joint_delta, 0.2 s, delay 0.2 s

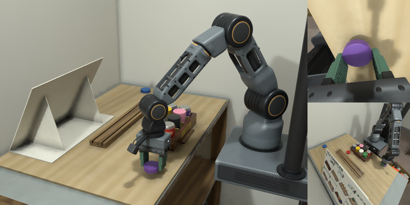R joints -50 27 108 1 45 140, 344 338 850, 0 1 -100, 100 -1 0, 51. Torso joints 422. Base. Camera -54 1205 1444, 39 -84 -38, -91 -41 0

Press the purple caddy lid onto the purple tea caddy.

R581353586502563504489 B500500500
